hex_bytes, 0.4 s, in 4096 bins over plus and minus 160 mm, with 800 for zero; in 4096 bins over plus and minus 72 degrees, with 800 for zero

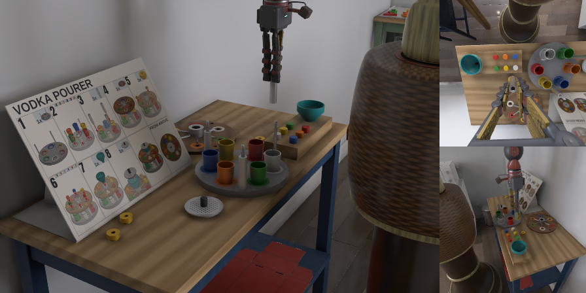R 140 414 1391, 0 100 1, -51 1 -86, 17. Camera 1448, 0 41 91, 100 1 0

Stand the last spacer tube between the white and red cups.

A1DBF27388077FD802E69
